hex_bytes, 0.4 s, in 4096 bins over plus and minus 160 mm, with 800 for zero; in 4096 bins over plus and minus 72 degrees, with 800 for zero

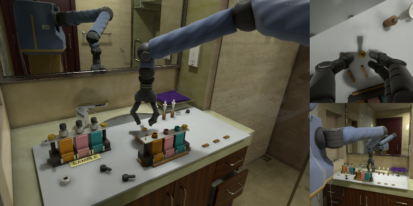R -24 475 940, 0 100 0, 99 0 14, 40, tips 0 -32 177, 15 31 178, -15 30 178. Base. Camera 1348, 2 37 93, 100 -6 0

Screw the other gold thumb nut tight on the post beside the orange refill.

7FC7FD90E800800800D088008418008007BF8018007A8801800800800
